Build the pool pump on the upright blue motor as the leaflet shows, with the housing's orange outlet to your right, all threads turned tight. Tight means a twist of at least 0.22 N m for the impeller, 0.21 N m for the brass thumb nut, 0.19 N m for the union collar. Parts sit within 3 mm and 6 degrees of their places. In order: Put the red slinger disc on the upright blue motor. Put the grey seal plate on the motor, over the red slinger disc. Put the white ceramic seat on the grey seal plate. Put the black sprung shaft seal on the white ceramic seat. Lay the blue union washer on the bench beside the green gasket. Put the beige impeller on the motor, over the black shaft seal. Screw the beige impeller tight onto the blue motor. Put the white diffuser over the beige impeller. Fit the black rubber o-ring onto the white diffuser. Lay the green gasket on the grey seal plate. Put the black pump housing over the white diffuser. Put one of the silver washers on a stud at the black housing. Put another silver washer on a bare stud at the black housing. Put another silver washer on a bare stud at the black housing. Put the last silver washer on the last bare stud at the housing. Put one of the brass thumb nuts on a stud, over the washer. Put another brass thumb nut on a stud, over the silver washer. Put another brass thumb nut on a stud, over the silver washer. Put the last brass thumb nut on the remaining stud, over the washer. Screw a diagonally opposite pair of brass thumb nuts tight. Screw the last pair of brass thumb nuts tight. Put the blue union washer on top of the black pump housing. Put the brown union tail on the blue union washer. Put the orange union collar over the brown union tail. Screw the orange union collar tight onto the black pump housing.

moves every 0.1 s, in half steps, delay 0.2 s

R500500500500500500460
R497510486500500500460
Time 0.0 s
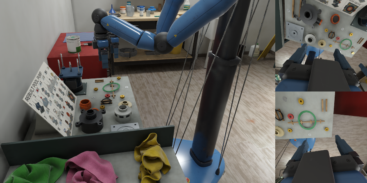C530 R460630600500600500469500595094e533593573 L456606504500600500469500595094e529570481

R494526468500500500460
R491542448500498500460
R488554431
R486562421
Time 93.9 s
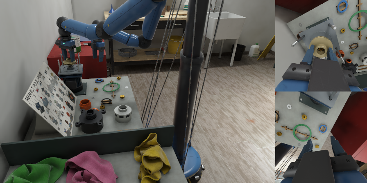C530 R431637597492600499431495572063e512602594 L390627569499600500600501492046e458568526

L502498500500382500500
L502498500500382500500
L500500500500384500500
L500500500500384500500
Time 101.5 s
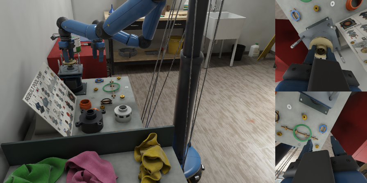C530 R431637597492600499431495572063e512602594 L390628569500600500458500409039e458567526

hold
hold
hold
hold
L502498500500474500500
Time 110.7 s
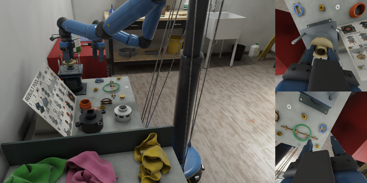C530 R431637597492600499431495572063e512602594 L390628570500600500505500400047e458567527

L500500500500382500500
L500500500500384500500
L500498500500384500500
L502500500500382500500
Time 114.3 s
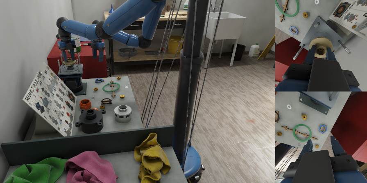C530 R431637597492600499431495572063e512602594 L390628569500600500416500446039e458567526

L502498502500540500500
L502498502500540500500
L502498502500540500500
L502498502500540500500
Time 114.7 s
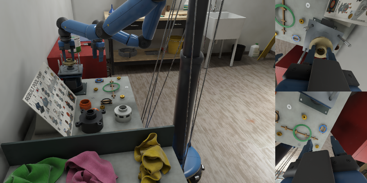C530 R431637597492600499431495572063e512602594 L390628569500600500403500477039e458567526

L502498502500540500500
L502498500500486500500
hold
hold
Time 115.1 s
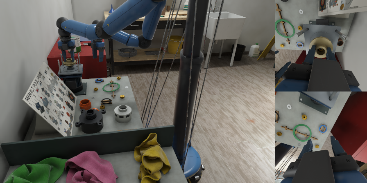C530 R431637597492600499431495572063e512602594 L390628569500600500401500487039e458567526

hold
hold
L502498500500512500500
L502498500500522500500
L502498500500526500500
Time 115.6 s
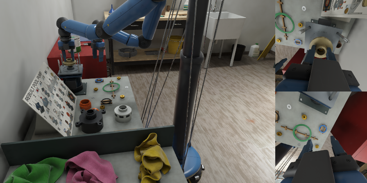C530 R431637597492600499431495572063e512602594 L390628569500600500401500486039e458567526

L502498500500526500500
L502498500500526500500
L502498500500526500500
L502498500500516500500
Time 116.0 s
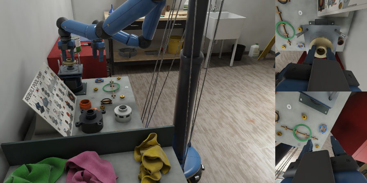C530 R431637597492600499431495572063e512602594 L390628569500600500400500508039e458567526

hold
hold
L502498500500550500500
L502498500500598500500
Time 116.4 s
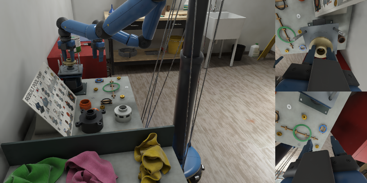C530 R431637597492600499431495572063e512602594 L390628569500600500401500512039e458567526

L502500500500616500500
L502500500500616500500
L502500500502616500500
L504500500502618500500
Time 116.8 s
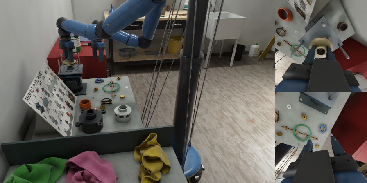C530 R431637597492600499431495572063e512602594 L390628569500600500441500581039e457567527

L504500500502618500500
L504500500500618500500
L504498500500616500500
L504498498500616498500
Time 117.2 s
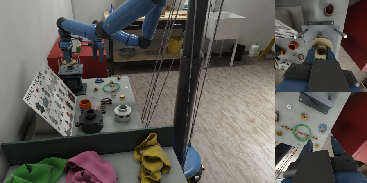C530 R431637597492600499431495572063e512602594 L390628570500600500537500593039e458567527

L504498498500618498500
L504498498500618498500
L502498498500616498500
L502498498500616498500
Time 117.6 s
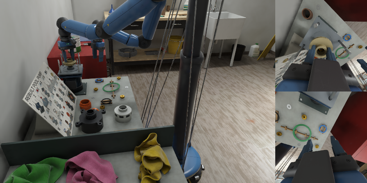C530 R431637597492600499431495572063e512602594 L390628570500600500592500540039e458567527

L502498498500618498500
L502498498500618498500
L502498498500618500500
L502500498500616500500
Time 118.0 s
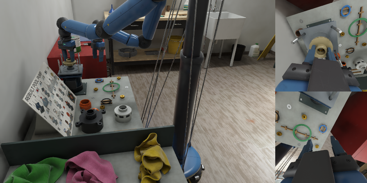C530 R431637597492600499431495572063e512602594 L390628570500600500583500444039e457567527

L502500498500616500500
L500500498500618500500
L500500498500618500500
L500500498500608500500
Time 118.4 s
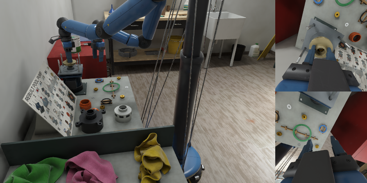C530 R431637597492600499431495572063e512602594 L390628570500600500520500402039e458567527

L500498498500566500500
L500498500500524500500
hold
hold
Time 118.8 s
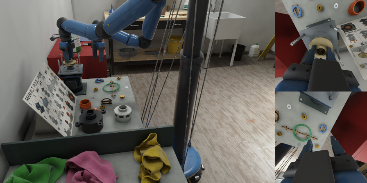C530 R431637597492600499431495572063e512602594 L390628569500600500468500405039e458567526

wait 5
L500496500500500500510
L500496500500500500508
hold
hold
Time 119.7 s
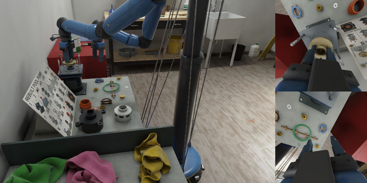C530 R431637597492600499431495572063e512602594 L390628570500600500468500405046e458567527

L502500498500476498500
L502500500500432500500
L500500500500404500500
L500500500500396500500
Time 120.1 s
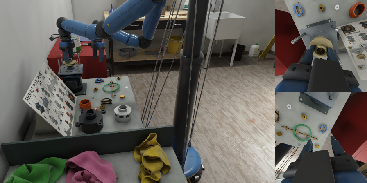C530 R431637597492600499431495572063e512602594 L390628569500600500491500400047e458567527

L500498500500394500500
L502500500500394500500
L502500500500394500500
L500500500500394500500
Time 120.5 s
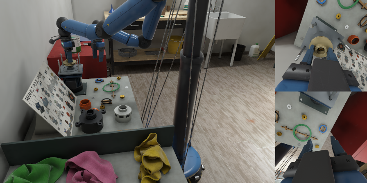C530 R431637597492600499431495572063e512602594 L390628569500600500573500432047e458567526

L500498500500394498500
L500498500500396498500
L500500500498396500500
L500500500498394500500
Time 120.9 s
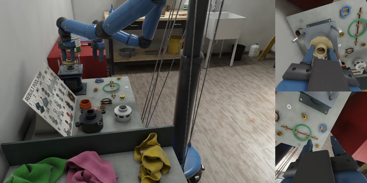C530 R431637597492600499431495572063e512602594 L390628569501600500600499505047e457567526

L502498500500394500500
L502498500500394500500
L500500500500394500500
L500500500500394500500
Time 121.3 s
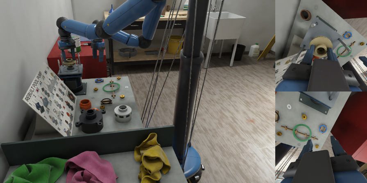C530 R431637597492600499431495572063e512602594 L390628569500600500572500569047e457567527

L500500498500394500500
L500500500500394500500
L500500500500418500500
L502498500500460500500
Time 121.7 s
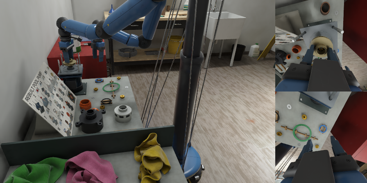C530 R431637597492600499431495572063e512602594 L390628569500600500500500600047e457567526

hold
L500500500
hold
hold
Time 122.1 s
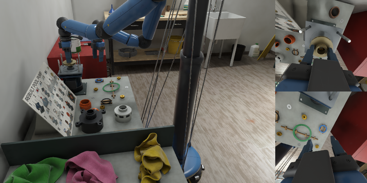C530 R431637597492600499431495572063e512602594 L390628569500600500482500598047e458567526

L500498500500500500486
hold
hold
L502500500
hold
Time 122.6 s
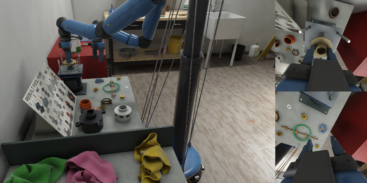C530 R431637597492600499431495572063e512602594 L390628570500600500482500598039e457567526

hold
L502500500500522500492
L502500500500560500500
L502500500500586500500
L502500500500594500500
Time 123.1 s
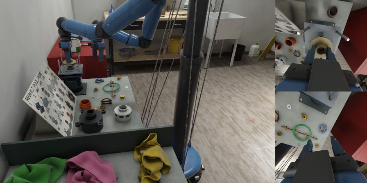C530 R431637597492600499431495572063e512602594 L390628570500600500503500600039e457567526

L502500500500596500500
L502500500500594500500
L502500498500594500500
L502500498500594500500
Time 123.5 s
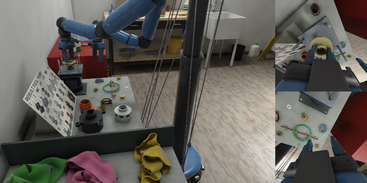C530 R431637597492600499431495572063e512602594 L390628570500600500568500573039e457567527

L502500500500572500500
L502500500500534500500
L502500500500510500500
hold
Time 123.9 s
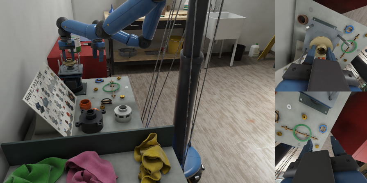C530 R431637597492600499431495572063e512602594 L390628570500600500595500530039e457567527

hold
L502500498500514500500
L502500498500530500500
L502500498500536500500
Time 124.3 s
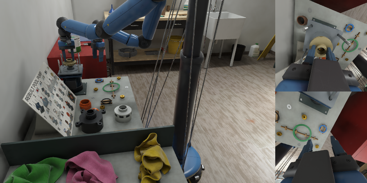C530 R431637597492600499431495572063e512602594 L390628570500600500597500525039e457567527

L502500500500538500500
L502500500500538500500
L502500500500538500500
L502500498500538500500
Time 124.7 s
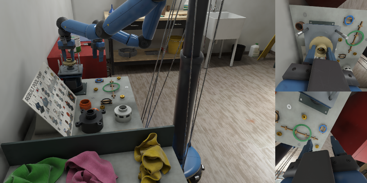C530 R431637597492600499431495572063e512602594 L390628570500600500600500498039e457567527

L502500498500538500500
L502500500500530500500
L502498500500490500500
hold
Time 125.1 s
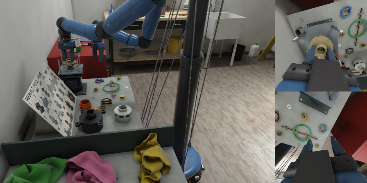C530 R431637597492600499431495572063e512602594 L390628569500600500596500474039e458567526

hold
hold
hold
L502498500500520500500
L502498502500542500500
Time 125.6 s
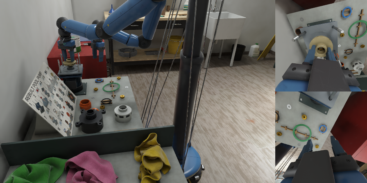C530 R431637597492600499431495572063e512602594 L390628569500600500598500481039e458567526

L502498502500552500500
L502498502500554500500
L502498502500556500504
L504498502500556500500
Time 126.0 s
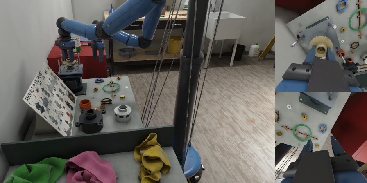C530 R431637597492600499431495572063e512602594 L390628569500600500584500445039e458567526

L502498500500558500500
L502498498500554498490
L502498498500534500500
hold
